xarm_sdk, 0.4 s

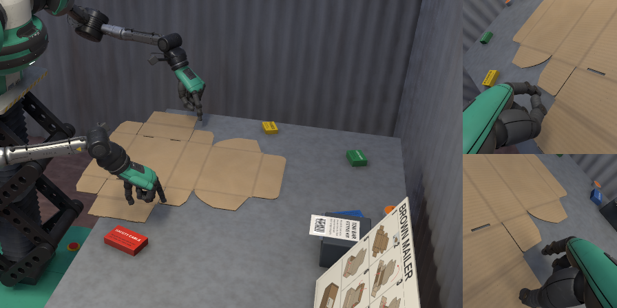R 484 -253 820, -8 3 -100, 90 42 -6, 33, tips 25 26 127, 19 107 123, 6 41 69, -10 38 62, -22 37 55. L 477 257 822, -8 -1 -100, -91 42 6, 0, tips 33 -78 94, 29 -109 121, 6 -40 64, -10 -38 59, -22 -38 54. Base. Camera 899 -1416 1727, -14 84 -53, 98 19 4
right.set_servo_cartesian([484.0, -253.4, 820.0, -176.4, -3.5, 115.0])
right.set_gripper_position(294)
right.move_thumb(24.7, 26.1, 126.8)
right.move_index(18.8, 107.4, 123.4)
right.move_middle(6.1, 41.2, 69.3)
right.move_ring(-9.8, 38.1, 61.9)
right.move_little(-21.6, 37.4, 55.3)
left.set_servo_cartesian([477.0, 257.0, 822.2, 176.3, -2.6, -114.7])
left.set_gripper_position(0)
left.move_thumb(32.7, -78.4, 94.0)
left.move_index(28.7, -109.4, 121.4)
left.move_middle(5.6, -39.8, 64.4)
left.move_ring(-9.6, -37.6, 58.9)
left.move_little(-22.0, -37.5, 54.4)
base.move(0.0, 0.0, 0.0)

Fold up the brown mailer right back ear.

right.set_servo_cartesian([483.7, -253.2, 819.7, -176.4, -3.5, 115.0])
right.set_gripper_position(632)
right.move_thumb(15.4, -11.6, 123.2)
right.move_index(15.5, 105.4, 124.1)
right.move_middle(6.2, 43.4, 74.3)
right.move_ring(-9.9, 39.7, 64.6)
right.move_little(-21.0, 38.2, 58.5)
left.set_servo_cartesian([477.1, 257.0, 822.0, 176.3, -2.6, -114.7])
left.move_thumb(32.5, -78.4, 94.9)
left.move_index(28.7, -109.3, 121.5)
left.move_middle(5.6, -39.9, 64.3)
left.move_little(-21.9, -37.5, 54.3)
base.move(0.0, 0.1, 0.0)
